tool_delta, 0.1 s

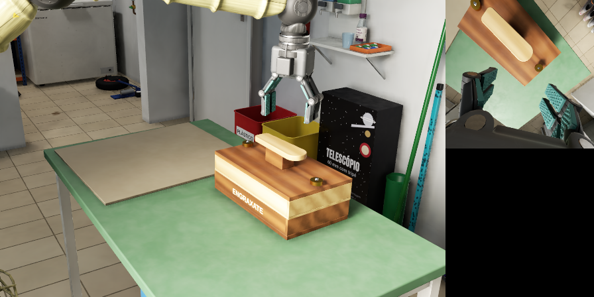R 148 353 1090, -1 100 -1, 85 1 -52, 90. Camera 633, 0 37 93, 100 0 0

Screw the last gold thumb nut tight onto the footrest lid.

done
